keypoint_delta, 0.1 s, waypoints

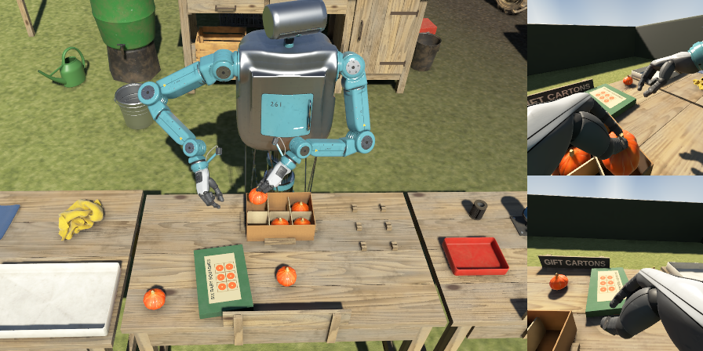R -135 1301 1219, 59 79 -19, -30 0 -95, 10, tips 15 29 125, 15 65 126, 7 43 74. L 13 1303 1301, -60 79 13, 22 0 98, 0, tips 16 -35 124, 16 -55 125, 7 -45 65. Base. Camera 1468, 2 69 72, 100 -2 0

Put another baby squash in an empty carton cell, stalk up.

R501500500500500504498500496t500500500i500500500m500500500 L500519500499500500499500500t500495498i501506498m500500500 B500499500
